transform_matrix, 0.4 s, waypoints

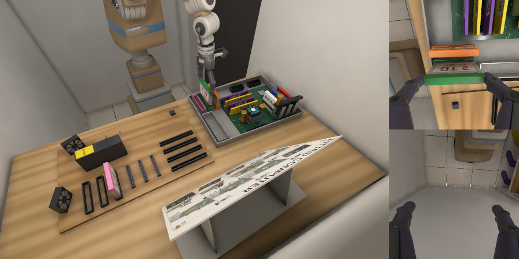R 405 -243 379, 0 0 -100, 0 100 0, 126, tips 0 -74 146, 0 74 147. L -147 559 119, -1 0 -100, 7 100 0, 93, tips 0 55 146, 0 -54 147. Base. Camera 177 1128 602, -27 -59 -76, -89 45 -3
right matrix: -1.000 0.000 -0.003 0.405 0.000 1.000 -0.001 -0.243 0.003 -0.001 -1.000 0.379; gripper: 0.126; thumb: 0.000 -0.074 0.146; index: 0.000 0.074 0.147
left matrix: -0.997 0.072 -0.006 -0.147 0.072 0.997 0.001 0.559 0.006 0.000 -1.000 0.119; gripper: 0.093; thumb: 0.000 0.055 0.146; index: 0.000 -0.054 0.147
base: 0.000 0.000 0.000

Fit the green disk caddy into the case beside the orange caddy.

right matrix: -1.000 0.000 -0.001 0.404 0.000 1.000 0.000 -0.243 0.001 0.000 -1.000 0.380
left matrix: -0.997 0.073 0.006 -0.149 0.072 0.997 -0.011 0.559 -0.007 -0.011 -1.000 0.106; gripper: 0.078; thumb: 0.000 0.014 0.139; index: 0.000 0.006 0.130
